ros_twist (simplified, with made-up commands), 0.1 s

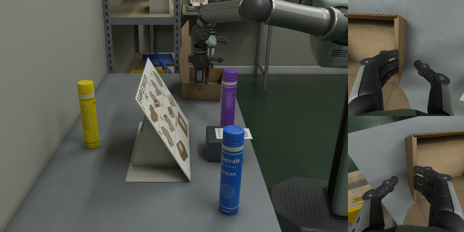R 593 -184 91, 0 18 -98, -3 98 18, 34, tips 0 -27 145, 23 25 145, 0 25 145, -23 25 145. L 586 124 91, 1 -18 -98, -2 98 -18, 34, tips 0 27 145, 23 -24 145, 0 -24 145, -23 -24 145. Base. Camera 378 1672 624, 19 -89 -40, -98 -21 -1

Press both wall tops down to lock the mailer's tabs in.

right_twist: {linear: {x: 0.000, y: 0.000, z: 0.000}, angular: {x: 0.00, y: 0.00, z: 0.00}}
right_gripper: {position: 0.036}
right_thumb: {thumb_x: 0.000, thumb_y: 0.000, thumb_z: 0.000}
right_index: {index_x: 0.000, index_y: 0.012, index_z: 0.006}
right_middle: {middle_x: 0.000, middle_y: 0.011, middle_z: 0.007}
right_ring: {ring_x: 0.000, ring_y: 0.000, ring_z: 0.000}
left_twist: {linear: {x: 0.000, y: 0.000, z: 0.000}, angular: {x: 0.00, y: 0.00, z: 0.00}}
left_gripper: {position: 0.038}
left_thumb: {thumb_x: 0.000, thumb_y: 0.000, thumb_z: 0.000}
left_index: {index_x: 0.000, index_y: 0.000, index_z: 0.000}
left_middle: {middle_x: 0.000, middle_y: -0.014, middle_z: 0.008}
left_ring: {ring_x: 0.000, ring_y: 0.000, ring_z: 0.000}
cmd_vel: {linear: {x: 0.000, y: 0.000}, angular: {z: 0.00}}
